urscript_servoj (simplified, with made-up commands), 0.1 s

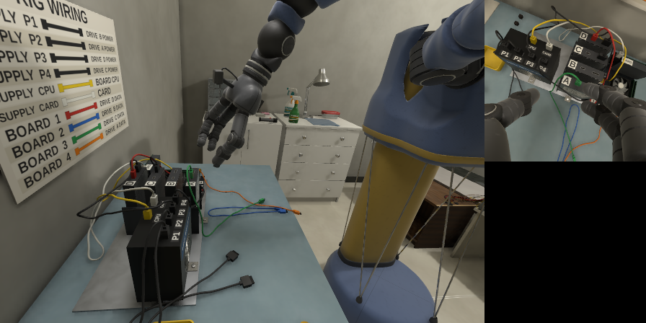R joints 117 19 93 119 53 -10 -73, 306 -926 1048, 8 -47 -88, -94 -33 10, 65, tips 0 -51 177, 15 36 178, -15 36 178. Torso joints 684. Base. Camera 787 -902 1231, -91 9 -41, 7 100 7
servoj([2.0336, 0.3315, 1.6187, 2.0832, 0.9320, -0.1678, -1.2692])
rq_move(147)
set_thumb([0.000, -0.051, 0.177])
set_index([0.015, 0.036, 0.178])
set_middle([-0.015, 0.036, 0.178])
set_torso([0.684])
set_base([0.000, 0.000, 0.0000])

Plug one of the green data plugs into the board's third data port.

servoj([2.0521, 0.3656, 1.5897, 1.9836, 1.0037, 0.0355, -1.3145])
rq_move(183)
set_thumb([0.000, -0.039, 0.177])
set_index([0.015, 0.024, 0.178])
set_middle([-0.015, 0.024, 0.178])
set_base([0.000, 0.000, 0.0002])
